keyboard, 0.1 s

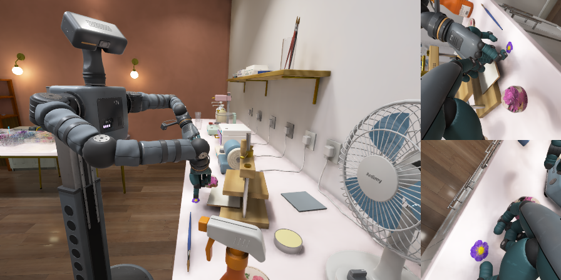R -41 386 670, 3 100 -8, -3 8 100, 26, tips 16 19 106, 16 75 107, 6 44 74, -10 40 66, -22 39 60. L -49 294 851, 50 86 1, -2 1 100, 96, tips 16 27 114, 21 -121 115, 4 -121 116, -12 -122 112, -28 -116 93. Camera 412, 1 26 97, 100 -3 0

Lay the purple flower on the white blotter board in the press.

R> a1 f4 q1
